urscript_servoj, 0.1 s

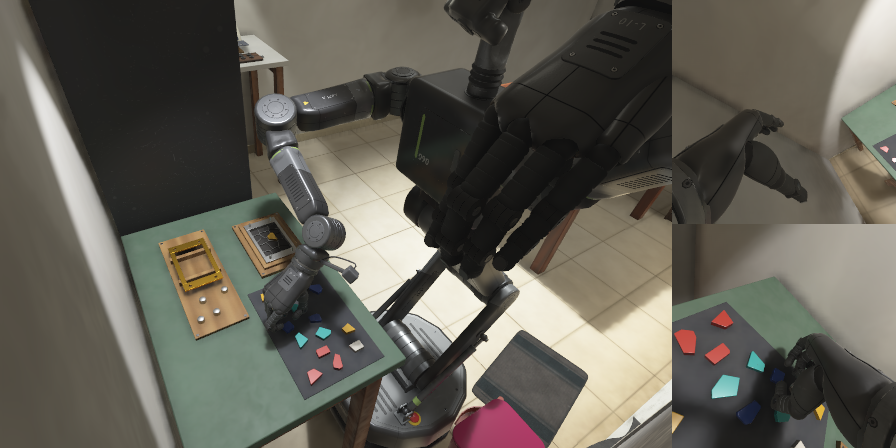R joints 86 12 -111 98 -141 65 -86, 470 48 16, 3 1 -100, 98 20 3, 13, tips 17 27 106, 17 67 108, 6 44 74, -10 40 66, -21 39 59. L joints -17 138 45 59 122 -87 6, 456 401 577, 0 0 -100, -100 0 0, 96, tips 15 12 123, 21 -106 124, 4 -106 125, -13 -107 122, -28 -104 102. Torso joints 339. Base. Camera 689 528 756, -43 -63 -65, -85 52 6
servoj([1.4935, 0.2032, -1.9399, 1.7019, -2.4534, 1.1413, -1.5047]) # right
rq_move(219) # right
set_thumb([0.017, 0.027, 0.106]) # right
set_index([0.017, 0.067, 0.108]) # right
set_middle([0.006, 0.044, 0.074]) # right
set_ring([-0.010, 0.040, 0.066]) # right
set_little([-0.021, 0.039, 0.059]) # right
servoj([-0.3020, 2.4161, 0.7838, 1.0269, 2.1286, -1.5256, 0.1105]) # left
rq_move(0) # left
set_thumb([0.015, 0.012, 0.123]) # left
set_index([0.021, -0.106, 0.124]) # left
set_middle([0.004, -0.106, 0.125]) # left
set_ring([-0.013, -0.107, 0.122]) # left
set_little([-0.028, -0.104, 0.102]) # left
set_torso([0.339])
set_base([0.000, 0.000, 0.0000])

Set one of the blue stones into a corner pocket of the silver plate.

servoj([1.4909, 0.2039, -1.9430, 1.6970, -2.4552, 1.1307, -1.5129]) # right
rq_move(218) # right
set_thumb([0.017, 0.026, 0.106]) # right
set_index([0.017, 0.067, 0.107]) # right
set_ring([-0.010, 0.040, 0.065]) # right
set_base([0.000, 0.000, -0.0001])
